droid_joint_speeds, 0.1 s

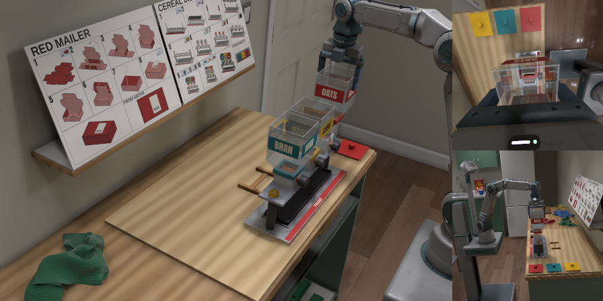R joints 40 22 21 74 -8 85 68, 533 -234 353, 0 0 -100, -100 -2 0, 100. Torso joints 482. Base. Camera 52 1110 967, 46 -71 -54, -82 -56 4

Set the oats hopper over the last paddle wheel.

[0.00, 0.00, -0.01, 0.05, 0.01, -0.05, 0.00, 0.15, 0.000, 0.000, 0.000, 0.00]
